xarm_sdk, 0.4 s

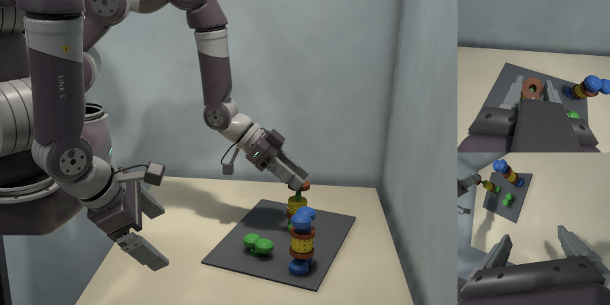R 267 -180 163, 49 42 -77, 14 -91 -40, 94. L 542 145 129, 77 -24 -60, -29 -96 0, 44. Base. Camera 368 -980 587, 2 94 -33, 100 -1 1
right.set_servo_cartesian([266.6, -179.7, 162.6, -152.3, -29.9, -6.1])
right.set_gripper_position(850)
left.set_servo_cartesian([541.5, 144.8, 129.4, -180.0, -53.5, -17.1])
left.set_gripper_position(401)
base.move(0.0, 0.0, 0.0)

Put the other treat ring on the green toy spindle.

right.set_servo_cartesian([266.7, -179.9, 162.5, -152.3, -30.0, -6.1])
left.set_servo_cartesian([541.5, 144.5, 117.3, -179.9, -53.5, -17.2])
left.set_gripper_position(375)
base.move(0.1, -0.1, 0.0)
